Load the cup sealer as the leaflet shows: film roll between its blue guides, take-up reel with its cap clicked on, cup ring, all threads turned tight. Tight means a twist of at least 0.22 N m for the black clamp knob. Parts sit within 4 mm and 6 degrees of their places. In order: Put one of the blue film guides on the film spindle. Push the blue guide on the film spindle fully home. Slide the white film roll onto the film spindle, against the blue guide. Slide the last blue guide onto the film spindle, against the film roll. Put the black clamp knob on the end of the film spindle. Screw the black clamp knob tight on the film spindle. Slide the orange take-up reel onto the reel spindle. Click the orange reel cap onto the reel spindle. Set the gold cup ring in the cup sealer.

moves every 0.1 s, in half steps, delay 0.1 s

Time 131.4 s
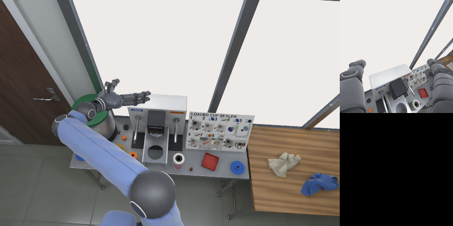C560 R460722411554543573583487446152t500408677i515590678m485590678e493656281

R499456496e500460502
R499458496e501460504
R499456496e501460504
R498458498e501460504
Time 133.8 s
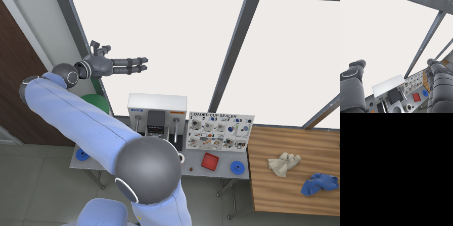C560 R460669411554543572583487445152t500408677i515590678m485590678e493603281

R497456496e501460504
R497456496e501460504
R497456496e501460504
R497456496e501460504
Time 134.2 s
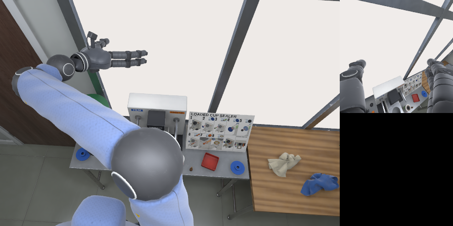C560 R460660412554543572583487446152t500408677i515590678m485590678e493594281

R499456496e501460504
R500460498e501460504
R498466498e499460506
R497474496e499466508
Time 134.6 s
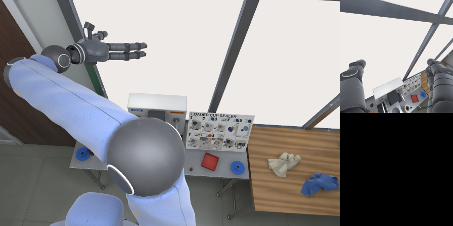C560 R461651412554543572583487445152t500408677i515590678m485590678e493585281

R497480496e501478506
R497486496e501492504
R500492498
hold
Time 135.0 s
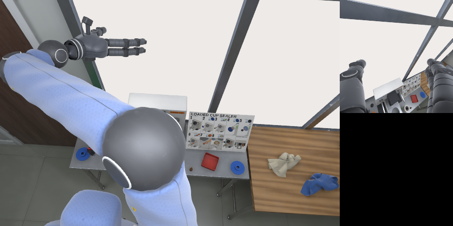C560 R460647411554543572583487446152t500408677i515590678m485590678e493580281

hold
R497496496
hold
B499501501
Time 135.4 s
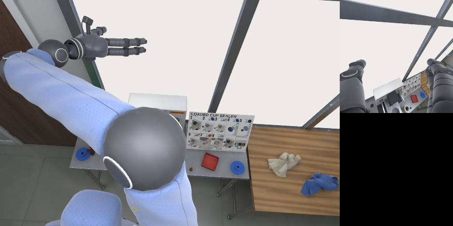C560 R461647412554543572583487446152t500408677i515590678m485590678e493580281

B491503506
B479507515
B467511525
B457514533
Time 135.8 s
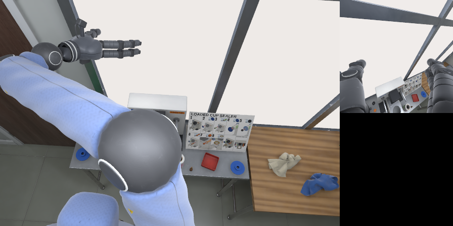C560 R453648408552543574585488448152t500408677i515590678m485590678e489580278

B448517539
B442519543
B440519545
B441518544
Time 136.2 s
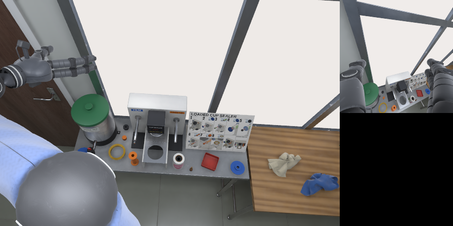C560 R415647385543542580590487458152t500408677i515590678m485590678e470580263

B445517541
B452515536
B462513529
B474509520
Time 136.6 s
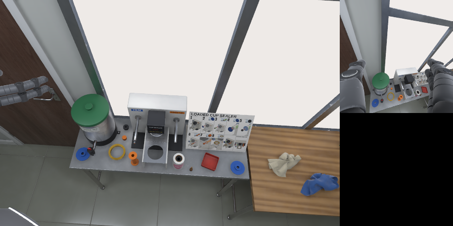C560 R384647361534542584594487469152t500408677i515590678m485590678e452580247

B487505510
hold
hold
hold
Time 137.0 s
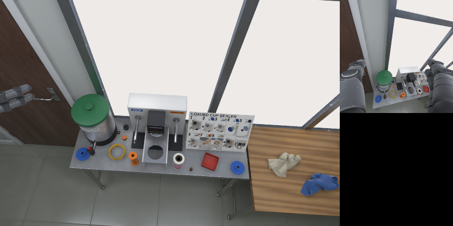C560 R378647355531542585595487471152t500408677i515590678m485590678e446580241

hold
hold
hold
hold
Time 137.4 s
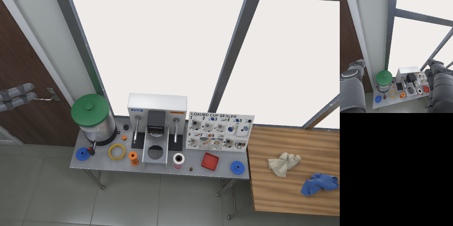C560 R378647356531543585595487472152t500408677i515590678m485590678e446580240

hold
hold
hold
hold
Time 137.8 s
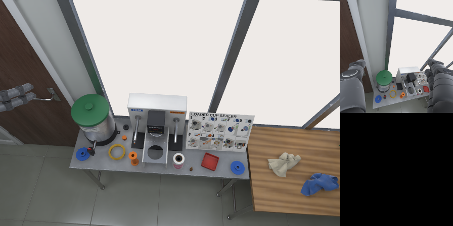C560 R378647356531543585595487472152t500408677i515590678m485590678e446580240

hold
hold
hold
hold
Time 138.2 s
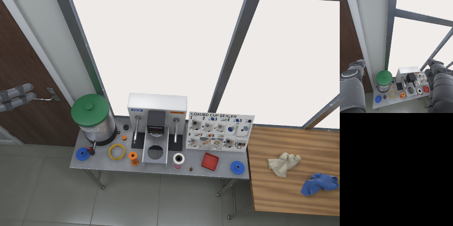C560 R378647356531543585595487472152t500408677i515590678m485590678e446580240

hold
hold
hold
hold
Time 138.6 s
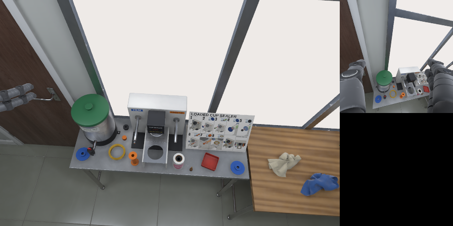C560 R378647356531543585595487472152t500408677i515590678m485590678e446580240

R514506498499502506500t500506500i500494500m500494500e511494491
R534520501498504514500t500512500i500488500m500488500e530488488
R562534506497506524500t500511500i500489500m500489500e569486511
R584548509496506532500t500510499i500490499m500490499e608490539
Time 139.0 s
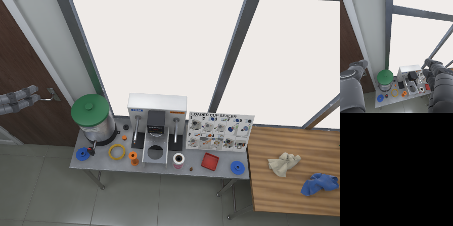C560 R382650357530545584595493470141t500417677i515581679m485581679e449579238

R599556515495508538500t500507499i500490499m500490499e632496554
R601558516493508539500t500506500i500489500m500489500e640504555
R599558513493508539500t500506500i500488500m500488500e644510554
R595556511493508537500t500507500i500488500m500488500e645520550
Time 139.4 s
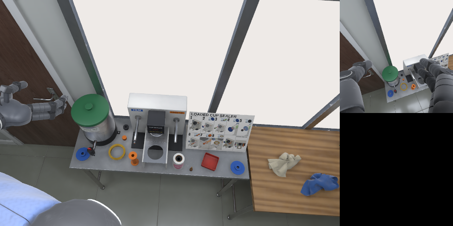C560 R403663360520555581592518464120t500426677i515569678m485569678e474578248

R592556508493508537500t500508500i500488500m500488500e647528546
R589556510493508537500t500508500i500488500m500488500
R591556512495510536500t500508500i500488500m500488500
R593560513497510536500t500509500i500488496m500488496
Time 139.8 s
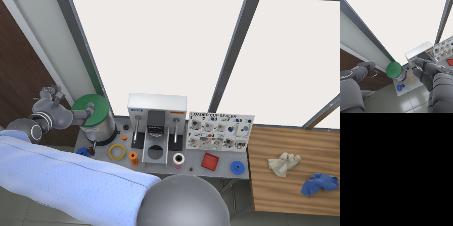C560 R423676363508563577581541458096t500435677i515554678m485554678e506583257

R593560511499514534500t500509500i500488491m500488491e640566537
R592558506502518531500t500510500i500487484m500487484
R590558504506524529500t500509500i500490486m500490486
R587558502508526527500t500511494i500496493m500496493
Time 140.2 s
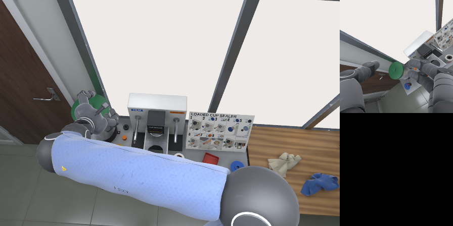C560 R444689366501563577562560450068t500446677i515537666m485537666e534595263

R587560502509526525500t500512489i500498497m500498497e575548510
R588560504509526525500t500512485e574548506
R592560504508528527500t500510492i500498498m500498498e574552506
R594560505508528527500t500507502i500495498m500495498e576556504
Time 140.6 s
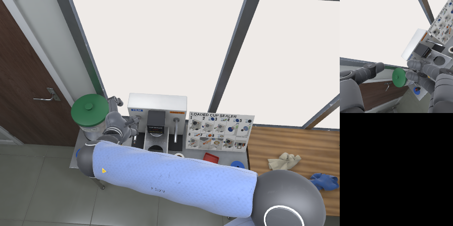C560 R464702367504559581538574444049t500462664i515533661m485533661e550605265

R592560504508528527500t500499502i500501500m500501500e574560504
R592560504509528525500t500500495i500501500m500501500e574562502
R591558502509526525500t500502495i500499499m500499499e573566498
R589560502509526525500t500501494i500501500m500501500e573568496
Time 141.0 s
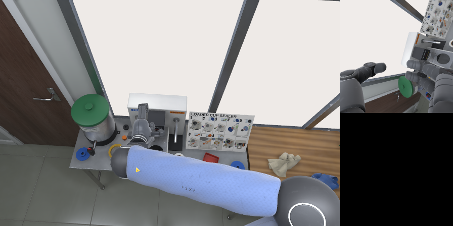C560 R485715369509555583510582444045t500465662i515533660m485533660e566616266

R586560504508528527500e573572494
R584562503508528527500t500499498e572576492
R578568502508526527500e568578493
R570572501508526527500e563578494
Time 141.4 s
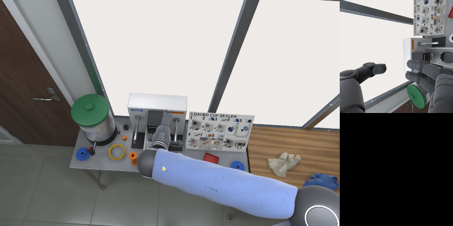C560 R504729370514552584482585450045t500465658i515533660m485533660e580630264

R564576503506526529500e557580494
R562578502504526529500e560584488
R561578500504524529500e563586478
R563580498504524529500e564590472
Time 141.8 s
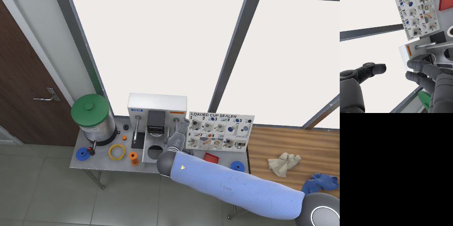C560 R519746371519553583455580459045t500465658i515533660m485533660e591645264

R565580497504524531500e566594462
R565580495504524531500e565594454
R567580495502524531500e562594446
R567582497502524531500e556588443
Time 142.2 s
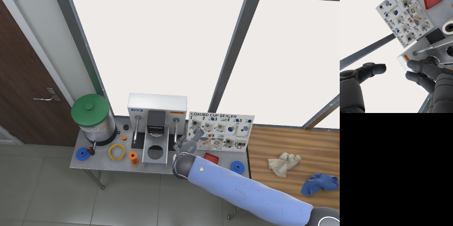C560 R534764371522555580432568472045t500465658i515533660m485533660e602662258

R567582495502524531500
R570580493500524530500
R572582493498522530500e541572439
R572582493498522530500
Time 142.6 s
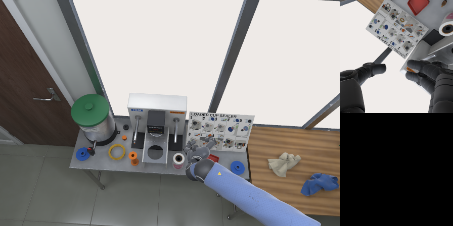C560 R549782371523560576415550486045t500465658i515533660m485533660e612679248

R572580493496522528500
R572580492494524527500
R572578494492524527500e514536474
R572580494491522525500e508526483
